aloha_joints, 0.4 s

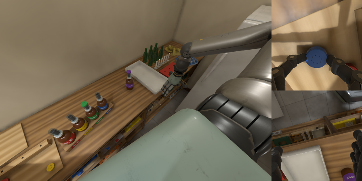R joints -12 111 -14 117 -57 6 29, 361 -502 1097, 0 -1 -100, 0 100 -1, 126, tips 0 -75 145, 23 74 147, 0 74 147, -23 74 147. L joints 69 66 -126 45 -40 29 -109, 380 729 897, 0 0 -100, 97 -24 0, 33, tips 0 26 144, 23 -94 137, 0 -25 146, -23 -95 136. Torso joints 934. Base. Camera 118 -38 1653, 52 -32 -79, -52 -85 0
[1.206, 1.159, -2.203, 0.777, -0.696, 0.504, -1.908, 0.26, 0.000, 0.026, 0.144, 0.023, -0.094, 0.137, 0.000, -0.025, 0.146, -0.023, -0.095, 0.136, -0.214, 1.940, -0.249, 2.049, -0.995, 0.106, 0.506, 1.00, 0.000, -0.075, 0.145, 0.023, 0.074, 0.147, 0.000, 0.074, 0.147, -0.023, 0.074, 0.147, 0.934, 0.000, 0.000, 0.000]

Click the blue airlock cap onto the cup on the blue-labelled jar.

[1.434, 1.293, -2.164, 1.099, -0.894, 0.291, -1.903, 0.15, 0.000, -0.016, 0.119, 0.023, -0.083, 0.143, 0.000, 0.034, 0.100, -0.023, -0.085, 0.142, -0.216, 1.940, -0.248, 2.048, -0.995, 0.106, 0.506, 1.00, 0.000, -0.075, 0.145, 0.023, 0.074, 0.147, 0.000, 0.074, 0.147, -0.023, 0.074, 0.147, 0.934, 0.000, 0.000, 0.000]
